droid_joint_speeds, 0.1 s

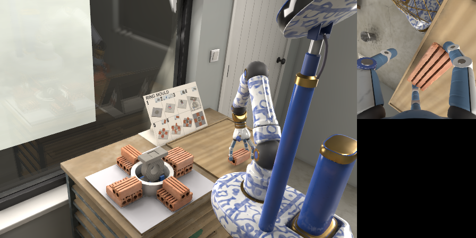R joints 34 41 -7 107 -9 49 -29, 324 -280 89, -34 3 -94, 94 -7 -35, 116, tips 0 -54 147, 64 32 149, -65 33 149. Torso joints 588. Base. Camera -384 961 984, 62 -64 -46, -69 -72 7

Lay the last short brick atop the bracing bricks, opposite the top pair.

[0.00, -0.01, 0.00, 0.01, 0.00, -0.01, 0.00, 0.28, 0.000, 0.000, 0.000, 0.000, 0.000, 0.000, 0.000, 0.000, 0.000, 0.001, 0.000, 0.000, 0.00]
